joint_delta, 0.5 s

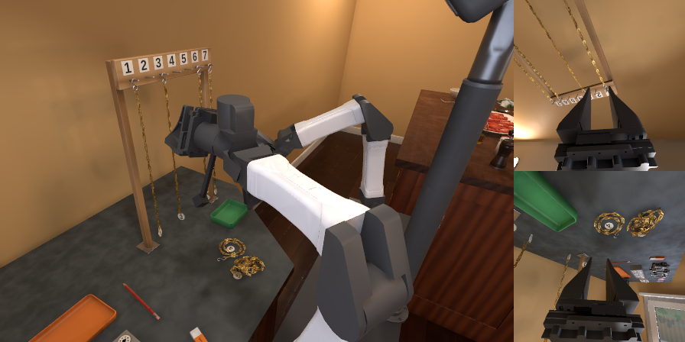R joints 29 10 107 27 78 -21, 417 -82 936, 39 45 -80, -79 61 -4, 26. L joints 28 -13 106 -4 107 -18, 478 148 1227, 98 -19 2, 18 94 30, 32. Camera 30 572 1497, 42 -76 -50, -86 -50 4

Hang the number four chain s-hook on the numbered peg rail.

R580723350471443429500 L339402507811417582499
